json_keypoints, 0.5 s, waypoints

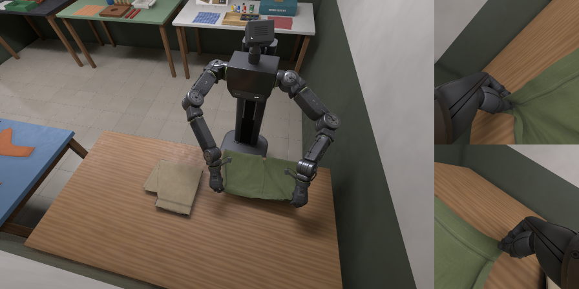R 687 7 70, 3 25 -97, 97 21 8, 0, tips 12 39 103, 20 37 104, 4 43 107, -11 38 102, -23 40 92. L 654 364 70, 9 1 -100, -99 -9 -9, 0, tips 13 -33 106, 20 -42 106, 2 -40 106, -11 -38 102, -23 -40 92. Base. Camera 1057 140 1045, -53 -21 -82, -31 95 -4
{"right": {"points": [683.6, -23.0, 186.5, 677.1, 5.3, 69.6, 696.6, 9.6, 71.3], "thumb": [11.9, 39.0, 103.5], "index": [19.6, 36.9, 103.7], "middle": [4.0, 43.5, 107.3], "ring": [-10.6, 38.5, 101.8], "little": [-22.6, 40.1, 92.2]}, "left": {"points": [643.3, 363.4, 189.8, 643.7, 363.4, 69.4, 663.6, 365.1, 71.2], "thumb": [12.5, -32.9, 105.7], "index": [19.8, -42.4, 105.7], "middle": [1.6, -40.2, 106.0], "ring": [-10.5, -38.4, 102.4], "little": [-22.7, -39.9, 91.7]}, "base": [0.0, 0.0, 0.000]}

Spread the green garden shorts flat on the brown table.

{"right": {"points": [681.7, -23.3, 187.7, 675.5, 5.0, 70.8, 695.0, 9.2, 72.5], "thumb": [14.8, 56.7, 94.9], "index": [15.9, 29.0, 99.7], "middle": [4.1, 34.2, 102.4], "ring": [-10.6, 38.3, 101.8]}, "left": {"points": [641.8, 363.4, 191.0, 642.5, 363.5, 70.6, 662.4, 365.2, 72.4], "thumb": [15.5, -59.3, 94.2], "index": [15.7, -27.5, 99.6], "middle": [3.8, -33.4, 102.2]}, "base": [-1.3, -0.2, 0.000]}
